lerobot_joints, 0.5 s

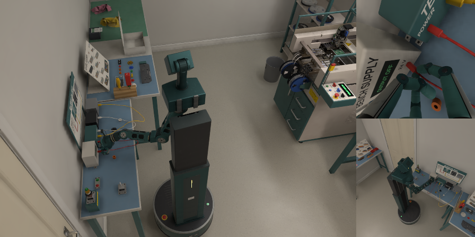R joints -66 14 79 41 -25 137, 257 532 903, 7 56 -83, -10 -82 -56, 19, tips 0 29 106, 10 6 146, -10 6 146. Torso joints 765. Base. Camera -1046 337 2606, 63 -18 -75, -30 -95 -1
{"j1.pos": -66.1, "j2.pos": 13.9, "j3.pos": 78.8, "j4.pos": 41.1, "j5.pos": -25.0, "j6.pos": 137.0, "grip.pos": 13, "thumb_x.pos": 0.0, "thumb_y.pos": 29.3, "thumb_z.pos": 106.4, "index_x.pos": 10.3, "index_y.pos": 5.9, "index_z.pos": 146.4, "middle_x.pos": -10.0, "middle_y.pos": 5.8, "middle_z.pos": 145.6, "t1.pos": 765.4, "forward.pos": 0.0, "left.pos": 0.0, "turn_left.pos": 0.0}

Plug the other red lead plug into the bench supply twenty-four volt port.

{"j1.pos": -66.2, "j2.pos": 14.2, "j3.pos": 78.3, "j4.pos": 41.4, "j5.pos": -24.7, "j6.pos": 136.6, "grip.pos": 22, "thumb_x.pos": 0.0, "thumb_y.pos": 29.7, "thumb_z.pos": 106.5, "index_x.pos": 17.2, "index_y.pos": 10.6, "index_z.pos": 149.2, "middle_x.pos": -16.9, "middle_y.pos": 9.5, "middle_z.pos": 148.4, "t1.pos": 765.4, "forward.pos": 0.0, "left.pos": 0.0, "turn_left.pos": 0.0}
